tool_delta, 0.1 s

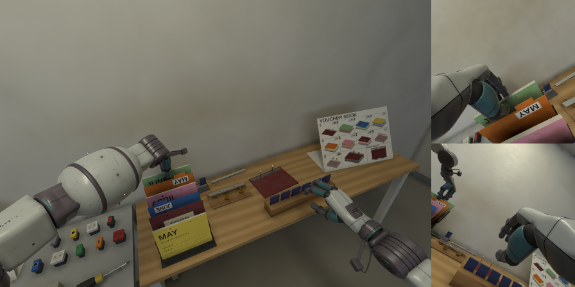R 285 595 491, -34 57 75, -23 -82 52, 33, tips 22 32 154, 33 85 155, 9 85 154. L -270 559 664, -6 99 11, 34 13 -93, 16, tips 22 -38 153, 34 -73 155, 9 -76 154. Base. Camera 822, -6 55 83, 99 10 0

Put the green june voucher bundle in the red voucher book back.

R500500500500500500501t500500500i500500500 L500501505489500500494t500495500i500498499m500505500 B500500500
